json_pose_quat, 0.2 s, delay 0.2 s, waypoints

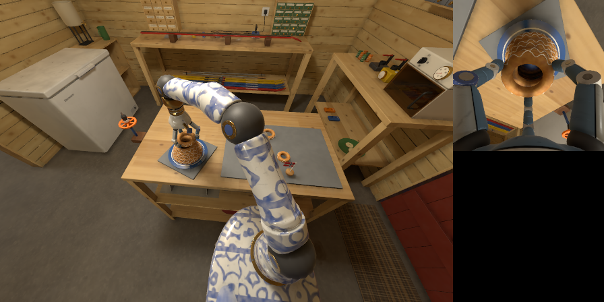R 472 397 1001, 0 -1 -100, -20 98 -1, 87, tips 0 -53 147, 44 25 146, -44 25 147. Base. Head 6 53. Camera 14 159 1527, 60 6 -80, 10 -100 0
{"arm": {"position": [0.472, 0.397, 1.001], "rotation": [0.002, 0.103, -0.995, 0.003], "gripper": 0.087, "thumb": [0.000, -0.053, 0.147], "index": [0.044, 0.025, 0.146], "middle": [-0.044, 0.025, 0.147]}, "base": [0.000, 0.000, 0.000], "head": [0.097, 0.921]}

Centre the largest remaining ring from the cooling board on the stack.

{"arm": {"position": [0.475, 0.412, 0.995], "rotation": [0.003, 0.096, -0.995, -0.001], "gripper": 0.073, "thumb": [0.000, -0.047, 0.147], "index": [0.035, 0.021, 0.146], "middle": [-0.034, 0.020, 0.146]}, "head": [0.096, 0.921]}
